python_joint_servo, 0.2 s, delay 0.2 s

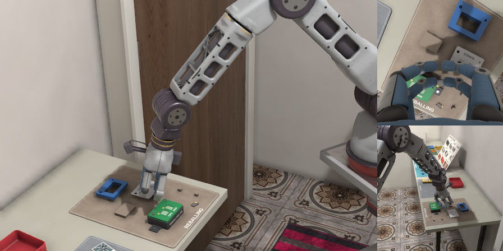R joints 13 37 102 -9 26 110, 917 -158 40, 24 -12 -96, -44 -90 0, 5, tips 18 -11 129, 18 10 129, -18 13 130, -18 -13 130. Torso joints 343. Camera 1392 1053 970, -38 -78 -49, -89 46 -4
arm.servo_j([0.225, 0.644, 1.772, -0.148, 0.460, 1.921])
arm.gripper.move(0.005)
arm.move_thumb(0.018, -0.011, 0.129)
arm.move_index(0.018, 0.010, 0.129)
arm.move_middle(-0.018, 0.013, 0.130)
arm.move_ring(-0.018, -0.013, 0.130)
torso.move(0.343)

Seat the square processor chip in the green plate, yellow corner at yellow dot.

arm.servo_j([0.247, 0.634, 1.772, 0.082, 0.463, 1.384])
arm.move_middle(-0.018, 0.011, 0.128)
arm.move_ring(-0.018, -0.010, 0.128)
